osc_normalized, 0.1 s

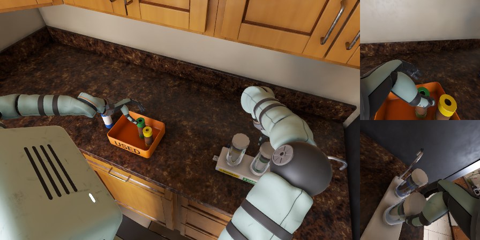R 551 -308 175, 0 0 -100, -28 -96 0, 51, tips 13 6 105, 18 70 105, 3 70 106. L 498 186 140, 14 -70 -70, -98 -20 1, 56, tips 12 -4 104, 17 -73 105, 3 -74 105. Base. Camera 78 -210 777, 57 29 -77, 46 -89 1

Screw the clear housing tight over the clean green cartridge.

[0.000, 0.000, 0.000, 0.001, 0.000, 0.083, -0.24, 0.000, -0.026, 0.000, 0.000, 0.019, 0.000, 0.000, 0.013, 0.000, 0.000, 0.000, 0.000, 0.000, 0.000, 0.000, -0.39, 0.000, 0.000, 0.000, 0.000, 0.000, 0.000, 0.000, 0.000, 0.000, 0.000, 0.000, 0.000]
